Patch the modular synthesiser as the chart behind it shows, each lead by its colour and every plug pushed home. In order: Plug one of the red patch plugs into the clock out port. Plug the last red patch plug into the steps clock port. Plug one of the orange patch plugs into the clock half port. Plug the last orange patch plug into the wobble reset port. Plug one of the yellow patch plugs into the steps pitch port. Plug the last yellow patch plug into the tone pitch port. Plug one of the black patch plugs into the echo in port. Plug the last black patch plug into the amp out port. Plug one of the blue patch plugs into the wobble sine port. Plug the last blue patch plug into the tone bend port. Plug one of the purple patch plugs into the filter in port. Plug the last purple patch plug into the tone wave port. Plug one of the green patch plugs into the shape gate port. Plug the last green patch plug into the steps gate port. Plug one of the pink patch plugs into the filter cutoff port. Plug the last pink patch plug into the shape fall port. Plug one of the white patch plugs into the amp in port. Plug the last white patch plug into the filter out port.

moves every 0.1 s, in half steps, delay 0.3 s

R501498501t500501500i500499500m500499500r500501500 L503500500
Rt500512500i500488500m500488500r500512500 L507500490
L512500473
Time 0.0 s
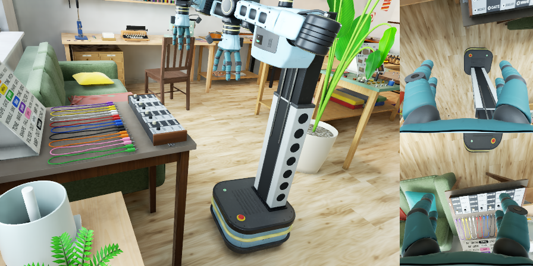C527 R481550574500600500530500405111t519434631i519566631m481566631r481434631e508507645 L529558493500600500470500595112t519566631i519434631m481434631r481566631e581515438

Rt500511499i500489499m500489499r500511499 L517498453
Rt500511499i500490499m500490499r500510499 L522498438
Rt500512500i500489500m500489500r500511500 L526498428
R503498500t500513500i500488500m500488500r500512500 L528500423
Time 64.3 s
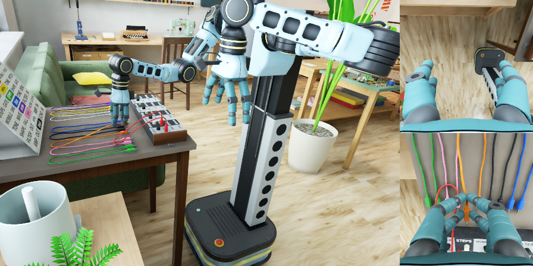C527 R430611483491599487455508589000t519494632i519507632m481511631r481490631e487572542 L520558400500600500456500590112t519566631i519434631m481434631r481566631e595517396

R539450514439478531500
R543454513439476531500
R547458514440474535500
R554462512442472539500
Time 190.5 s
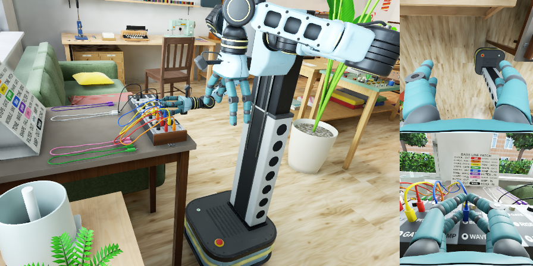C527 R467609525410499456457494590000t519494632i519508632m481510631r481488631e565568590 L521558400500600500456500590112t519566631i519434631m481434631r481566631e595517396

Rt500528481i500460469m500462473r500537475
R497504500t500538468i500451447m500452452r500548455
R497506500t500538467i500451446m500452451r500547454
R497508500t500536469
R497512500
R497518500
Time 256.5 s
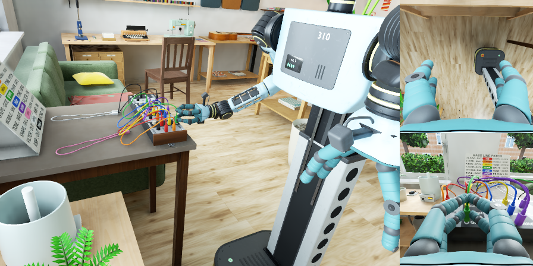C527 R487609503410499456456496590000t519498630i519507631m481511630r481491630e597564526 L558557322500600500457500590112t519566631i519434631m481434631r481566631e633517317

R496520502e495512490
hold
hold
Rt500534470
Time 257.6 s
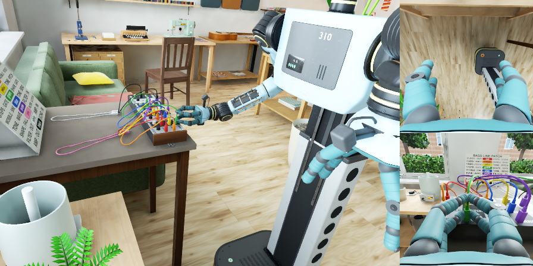C527 R487611503410497456456496590000t519498630i519507631m481512630r481491630e596565525 L559557322499600500457500590112t519566631i519434631m481434631r481566631e633517317

R499512501501500499500t500531474i500455455m500455459r500544459
R500510503t500515489i500471479m500469481r500528481
R500506503t500494499i500498497m500494497r500503498
R503504503t500486501i500509500m500505501r500492501
R503502503t500486502i500512501m500505501r500492501
R506494503500500500500t500490502i500512502m500505501r500492501
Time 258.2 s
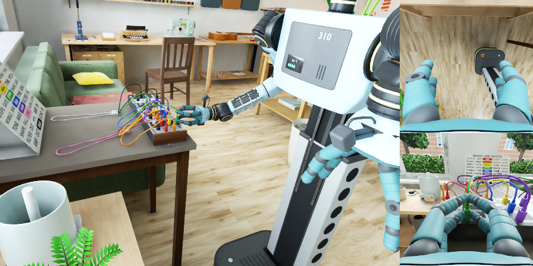C527 R487611503410497456456495590000t519497630i519507631m481512630r481491630e596565525 L559558322499600500457500590112t519566631i519434631m481434631r481566631e633517317

R512474505t500497501i500505501r500497501
R517448508500500503500i500501500m500501500
R514414505500498511500t500501500i500499500r500501500
R504388496503500517500m500499500
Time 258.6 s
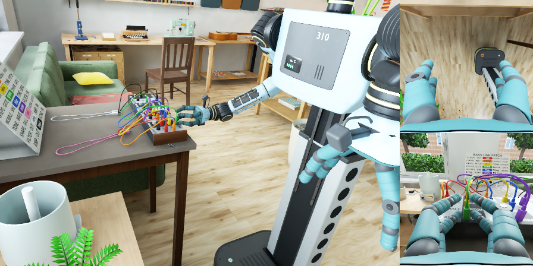C527 R487611503410498456456495590017t519483631i519516631m481516631r481484631e597565525 L558557322500600500457500590112t519566631i519434631m481434631r481566631e633517317

R485382478509512511500
R467392459515528498500
R447416443521536481500
R434440430526534467500
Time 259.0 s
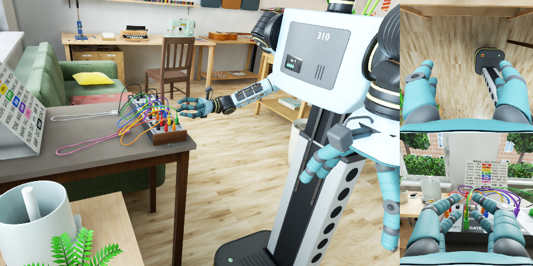C527 R490599504410495456456493590018t519483631i519517631m481517631r481483631e602559526 L558557322500600500457500590112t519566631i519434631m481434631r481566631e633517317

R425460425534522455500
R422476425542508449500e377528594
R427488429552492447500e318508631
R432496432558480450500e274484634
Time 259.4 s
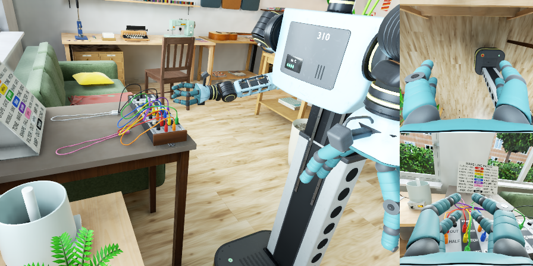C527 R482584496404506471471485594017t519483631i519517631m481517631r481483631e606558522 L558558322500600500457500590112t519566631i519434631m481434631r481566631e633517317

R440502436562470451500e252454611
R444508440561466453500e249428576
R450510445556464454500
R454510452549466453500
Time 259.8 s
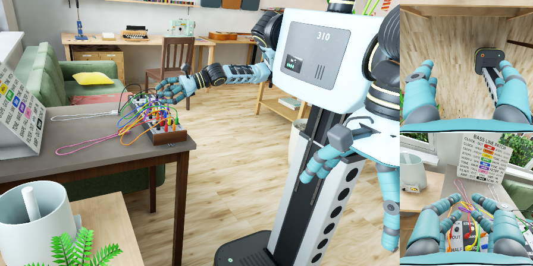C527 R469582483411539477464470588017t519483631i519517631m481516631r481483631e581561539 L558557322500600500457500590112t519566631i519434631m481434631r481566631e633517317

R458512466542472452500e331418479
R458514475534478449500e376482451
R461520475525482447500
R463524469518484440500
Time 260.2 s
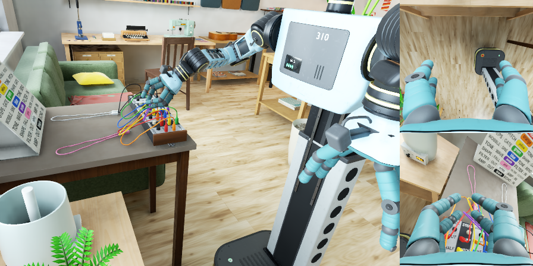C527 R460585472430568479438457566017t519483631i519517631m481516631r481483631e541548548 L558558322500600500457500590112t519566631i519434631m481434631r481566631e633517317

R468528467512486434500
R471532470506490432500e420534395
R475534474502494439500e431518403
R478540477501496460500
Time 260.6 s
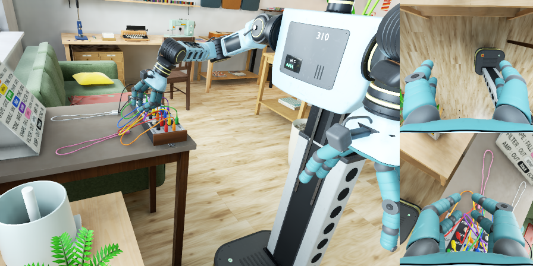C527 R454589469456589487420469552017t519483631i519517631m481516631r481483631e523549538 L558557322500600500457500590112t519566631i519434631m481434631r481566631e633517317

R482542481
R490532490
hold
hold
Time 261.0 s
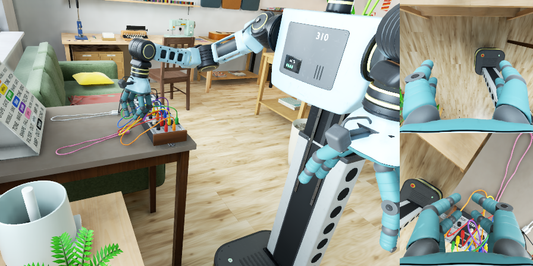C527 R450595464491599488412498547017t519483631i519517631m481516631r481483631e511554522 L558558322500600500457500590112t519566631i519434631m481434631r481566631e633517317

hold
hold
B504500497
B515499490
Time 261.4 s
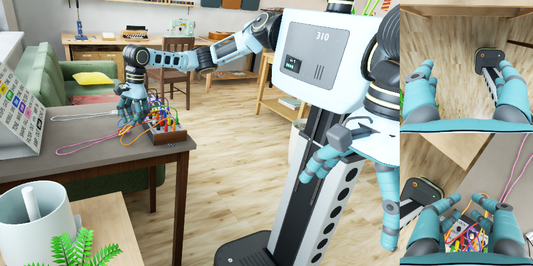C527 R448599463493599488411500546017t519483631i519517631m481516631r481483631e510555519 L558557322500600500457500590112t519566631i519434631m481434631r481566631e633517317

R500500500 B528499481
B540498474
B547497469
B551497466
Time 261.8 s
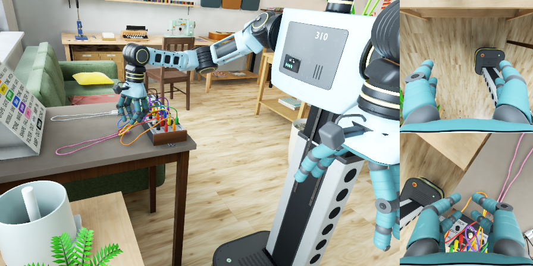C527 R447599464492599488412499548017t519483631i519517631m481516631r481483631e509555519 L554557322499600500458500591112t519566631i519434631m481434631r481566631e630517316

B550497466
B546497469
B537498475
B525499483
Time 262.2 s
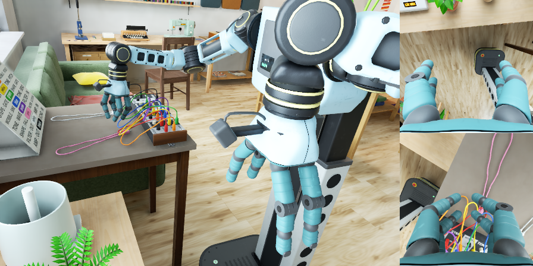C527 R429600470492599489417500556017t519483631i519517631m481516631r481483631e498555519 L523558319500600500467500594112t519566631i519434631m481434631r481566631e602517308

R507496501500500500500 B511499492
hold
hold
hold
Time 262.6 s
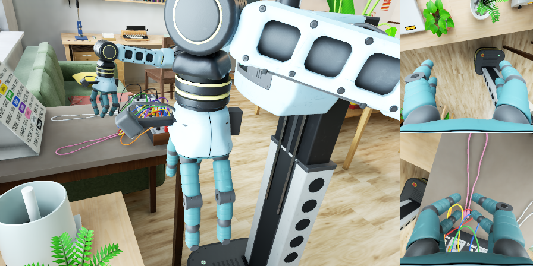C527 R418600476492599489421500561017t519483631i519517631m481516631r481483631e490555522 L502558319500600500473500596112t519566631i519434631m481434631r481566631e578517302

hold
hold
hold
hold
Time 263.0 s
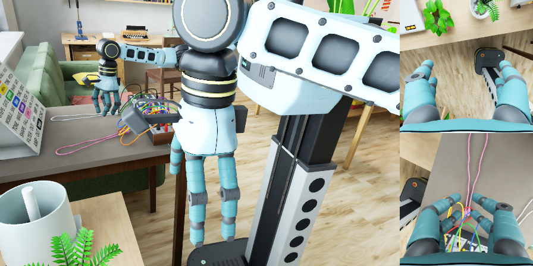C527 R420599477491599490421499561017t519483631i519517631m481516631r481483631e490555522 L504557319499600500473500596112t519566631i519434631m481434631r481566631e577517302

hold
R490538488499504501500t500503499i500497499m500496499r500504499
R474580475497508503500t500509496i500487495m500486495r500514495
R463616466494510503500t500504498i500495498m500495498r500505498
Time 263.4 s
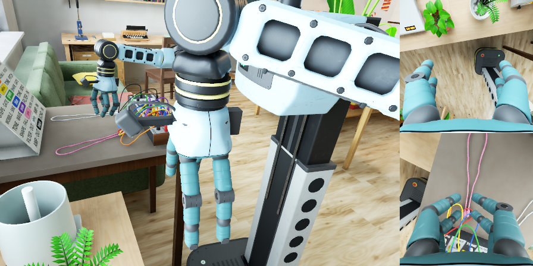C527 R419599477492599490421500561017t519483631i519517631m481516631r481483631e489555521 L503558319500600500473500596112t519566631i519434631m481434631r481566631e577517302

R463620466495510506500t500509496i500486494m500486494r500514494
R475598474t500499501i500500501m500499500r500501500
R485574484499504504500t500506498i500490496m500489495r500511495
R496552493t500494503i500507504m500505503r500494503
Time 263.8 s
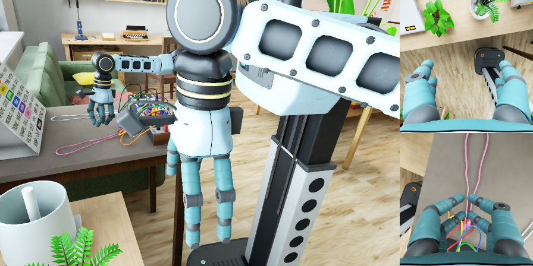C527 R415612473491599488423500564004t519489629i519509628m481508629r481491629e488558516 L503558319500600500473500596112t519566631i519434631m481434631r481566631e577517302

R500540497t500501500i500497499m500496499r500504499
R500528500t500500503i500502504m500501503r500499503
Ri500500502m500499502
R501512501t500502501i500500502r500500502
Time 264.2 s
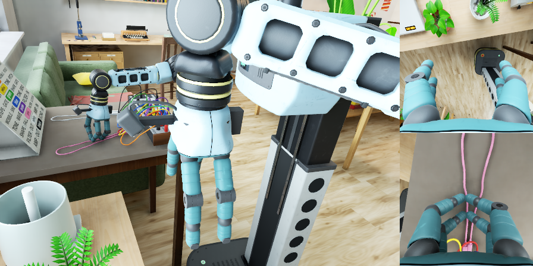C527 R412625470489599487425500566001t519490629i519507629m481507629r481492629e487562509 L503558319500600500473500596112t519566631i519434631m481434631r481566631e577517302

Rt500505500i500496501m500498502r500502502
Rt500506500m500497501r500502501
Ri500495500r500503501
Rt500507499i500494499m500495500r500504500
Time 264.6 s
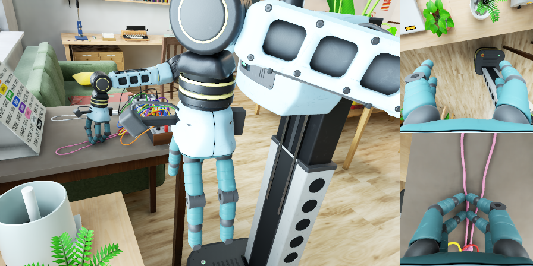C527 R412626470488599488425499566000t519492631i519507631m481506630r481493630e487563508 L504558319499600500473500596112t519566631i519434631m481434631r481566631e576517302

Rr500505500
Rr500505500
Ri500493498m500494500r500506500
Rt500507497i500489495m500494497r500506497
Rt500515492i500477488m500482490r500518490
Rt500522487i500467479m500471481r500528482
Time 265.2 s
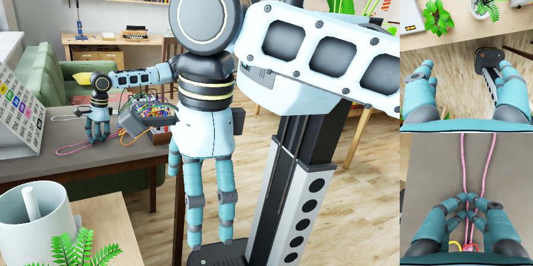C527 R412626470489599488425499566000t519495633i519507634m481506632r481494632e487563508 L504558319500600500473500596112t519566631i519434631m481434631r481566631e576517302

Rt500525485i500464475m500468478r500532479
Rr500531479
R494516495496500502500
R484518482492498503500m500469479
R473520470490498505500
R467520462490496505500
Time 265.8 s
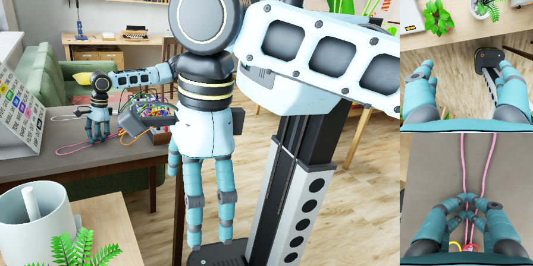C527 R412626470489599488425499566000t519497632i519506633m481505631r481495631e487563508 L504558319500600500473500596112t519566631i519434631m481434631r481566631e576517302

R467520459493496504500
R466518457493496504500
R467518456492496506500
R470518456492496506500
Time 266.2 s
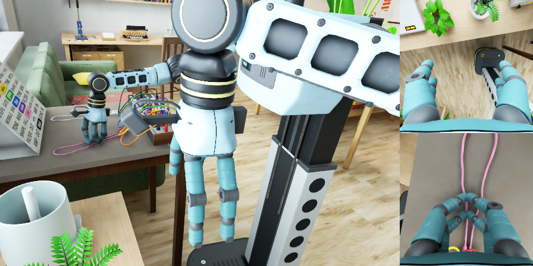C527 R409626466488598485425500566000t519497632i519506633m481504631r481495631e485562504 L504557319499600500473500596112t519566631i519434631m481434631r481566631e576517302

R470518456492496506500
R471518454492496506500
R471518454492496506500
R473518453492496506500
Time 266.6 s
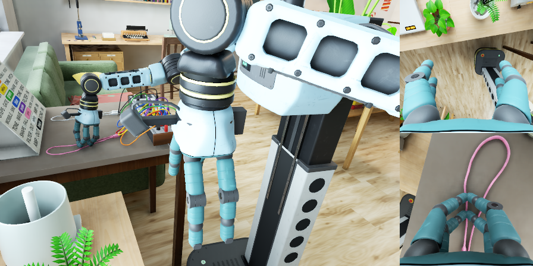C527 R404626460486597483423500564000t519497632i519506633m481504631r481495631e481561497 L504557319499600500473500596112t519566631i519434631m481434631r481566631e576517302

R477516463493496504500t500520487i500468478m500472482r500527482
R485516475t500508494i500483489m500486492r500514492
R492514488t500493498i500502496m500504499r500496499
R497512494t500489499i500509498m500511500r500490500
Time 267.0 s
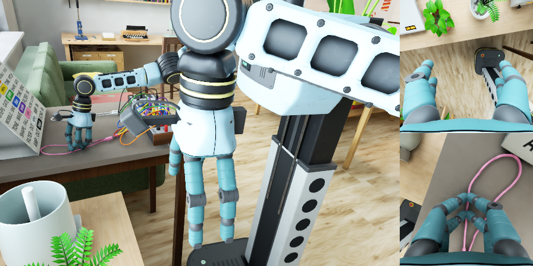C527 R400625453484597479422500562000t519497632i519506633m481504631r481495631e478558490 L504557319499600500473500596112t519566631i519434631m481434631r481566631e576517302

R498506496m500511501r500489501
R500498500t500494501i500507501m500512503r500489503
R504486507m500512504r500489504
R512470519500504500500m500511503r500490503
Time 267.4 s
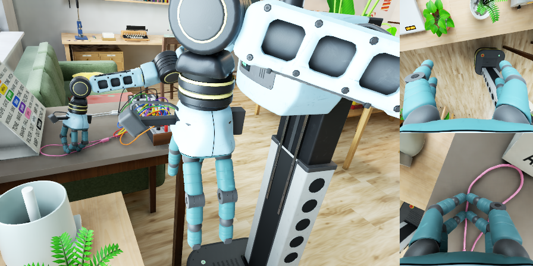C527 R398626450484596478421501561001t519491630i519508630m481506629r481493629e477557487 L504558319500600500473500596112t519566631i519434631m481434631r481566631e576517302

R524456542503510497500
R542444569505518494500m500499500r500501500
R556446596508524491500m500496500r500504500e535508601
R565454612510528490500r500504499e541502606
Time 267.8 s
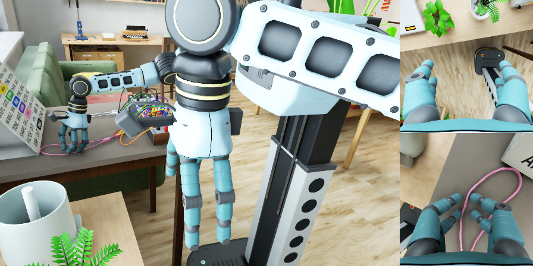C527 R398624450484596478421501561013t519485631i519515631m481517631r481483632e478558489 L503558319500600500473500596112t519566631i519434631m481434631r481566631e577517302

R566470614509528487500e542496596
R562484604509526487500
R548492580507520490500
R529496548505512494500
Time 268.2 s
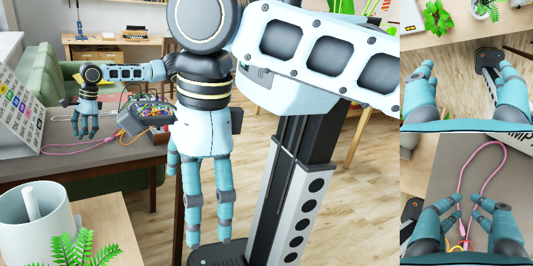C527 R406616464484597484429500571013t519485631i519515631m481516632r481484632e484560505 L503557319500600500473500596112t519566631i519434631m481434631r481566631e577517302

hold
hold
hold
hold
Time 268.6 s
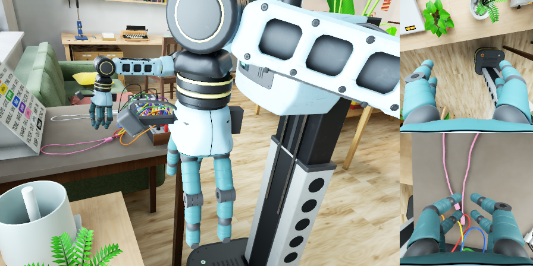C527 R414613478488599490439501579013t519485631i519515631m481516632r481485631e490559517 L503557319500600500473500596112t519566631i519434631m481434631r481566631e577517302

R495514487500504500500i500499500m500498499
R489528476500506500500t500506498i500491497m500490496r500508497
R485540467500510500500t500502500i500498500m500497500r500503500
R483542468500508503500t500507497i500489496m500489496r500511496
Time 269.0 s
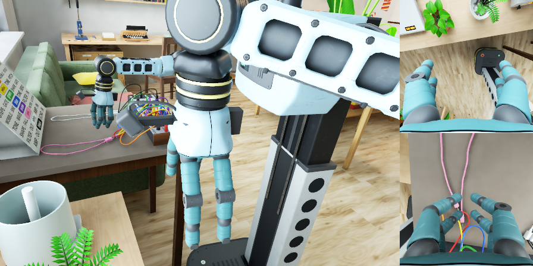C527 R414613479488599490439501579013t519485631i519515631m481516632r481485631e490559517 L503558319500600500473500596112t519566631i519434631m481434631r481566631e577517302

R486542476500506503500t500499501i500501501m500502501r500498501
R491544486i500503501m500503501
R497542494
R500538500t500504500i500497501m500498501r500502501
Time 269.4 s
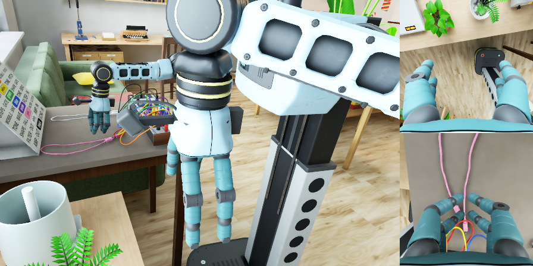C527 R412619474488599491443501582004t519489630i519510630m481509630r481490630e488561512 L503558319500600500473500596112t519566631i519434631m481434631r481566631e577517302

R501526501t500505500i500496501r500503501
R503516500t500505500
R503518503t500505500i500495500m500496500r500504500
Rm500496500r500504500
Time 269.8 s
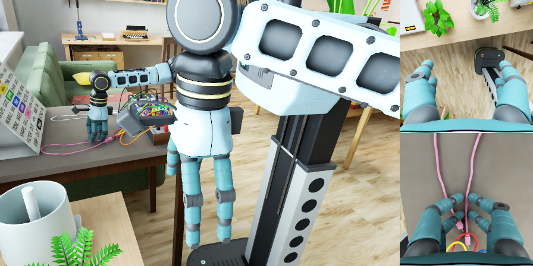C527 R410626472487599491444500583006t519489631i519511631m481511630r481488630e487563508 L503557319500600500473500596112t519566631i519434631m481434631r481566631e577517302

Rr500504500
Rm500496500
Rm500496500r500504500
Rm500501500r500504500
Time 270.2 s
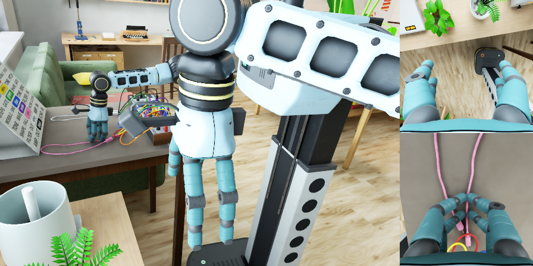C527 R411626472487599492443500582000t519494632i519507632m481510631r481490631e487563507 L504558319500600500473500596112t519566631i519434631m481434631r481566631e576517302

Rt500505498i500492497m500496499r500504499
Rt500511495i500483491m500486494r500512494
Rt500518490i500473483m500476487r500522487
Rt500521487i500468478m500471482r500526483
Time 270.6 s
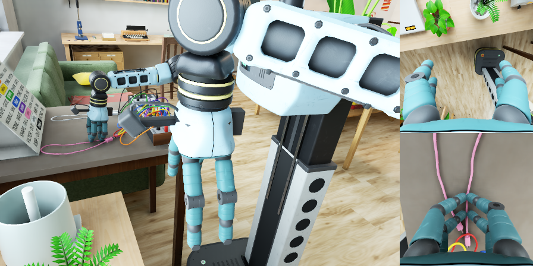C527 R410626472487599492443500582000t519494632i519507632m481509631r481493631e487563507 L504558319500600500473500596112t519566631i519434631m481434631r481566631e576517302

Rm500472483
hold
R500514500497502500500
R490514496496510502500
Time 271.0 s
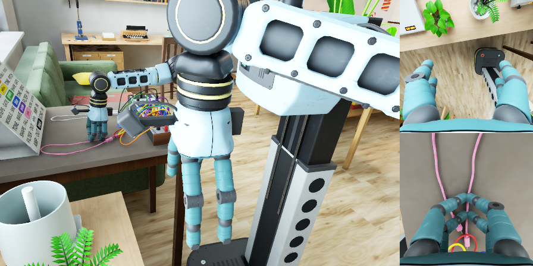C527 R410626473487599492443500582000t519496631i519506632m481507629r481496629e487563507 L503558319500600500473500596112t519566631i519434631m481434631r481566631e576517302

R476514494495518506500
R462514494495524509500
R453514500495526509500
R451514512496528507500
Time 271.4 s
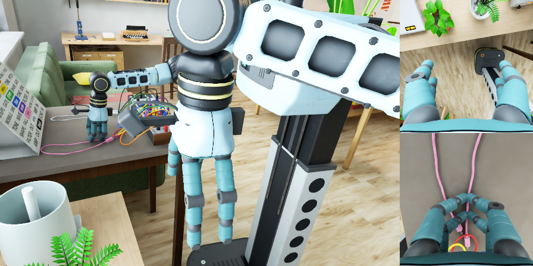C527 R410626473487599492445500583000t519496630i519506632m481506629r481496629e487563507 L504558319500600500473500596112t519566631i519434631m481434631r481566631e576517302

R453514522496528507500
R457514531497528509500
R459514538497526509500
R463514545499526510500
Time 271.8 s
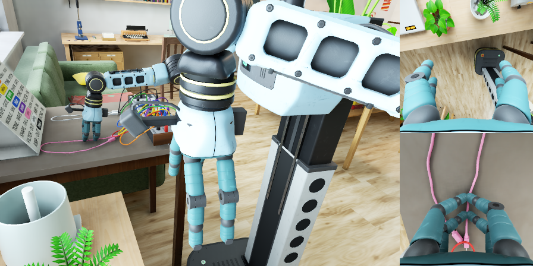C527 R404626472483598492457500590000t519496630i519506632m481506629r481496629e484562502 L504558319499600500473500596112t519566631i519434631m481434631r481566631e576517302

R466516548497526509500
R472516551499526510500
R474516552499526510500
R477516555499528510500
